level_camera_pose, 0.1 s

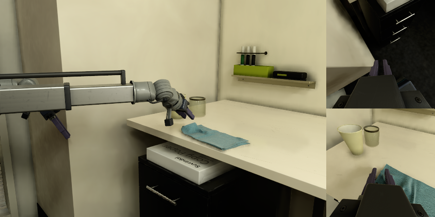R 99 274 1083, 42 55 72, 86 -1 -51, 24. L -391 349 1076, 49 86 13, 25 0 -97, 13. Camera 1068, 0 22 98, 100 0 0
R525569521542555572586499449024 L402587519549586513525500403013

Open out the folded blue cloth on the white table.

R527573521532562572592500460024
